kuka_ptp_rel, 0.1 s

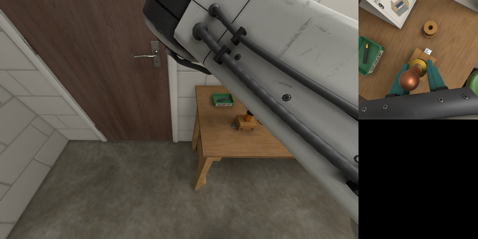R joints -15 106 123 121 111 33 -40, 750 -315 135, 10 -40 -91, -97 -25 0, 35. Torso joints 436. Base. Head -25 50. Camera 512 163 553, 58 -27 -77, -42 -91 0

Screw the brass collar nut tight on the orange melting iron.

PTP_REL {A1 0.16, A2 0.22, A3 -0.96, A4 -1.39, A5 -7.54, A6 -0.25, A7 11.95}
GRIP(19.7)
SET_torso({t1 -0.9})
